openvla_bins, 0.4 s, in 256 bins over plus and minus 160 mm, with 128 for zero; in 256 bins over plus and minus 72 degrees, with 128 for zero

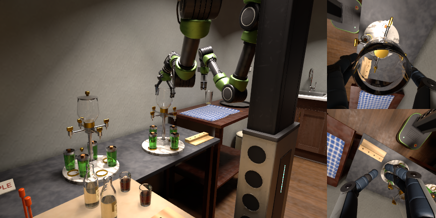R 268 -146 1493, -2 97 23, -17 22 -96, 15, tips 0 -16 145, 12 16 147, -12 15 147. L 6 -95 1432, -3 97 24, -83 -16 54, 101, tips 0 60 145, 12 -58 146, -12 -58 147. Base. Camera 608, 2 -97 -23

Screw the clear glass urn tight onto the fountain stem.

128 128 128 128 128 128 29 128 128 128 128 128 128 128 128 128 128 128 128 128 128 128 203 128 127 129 128 128 128 128 128 128 128 128 128
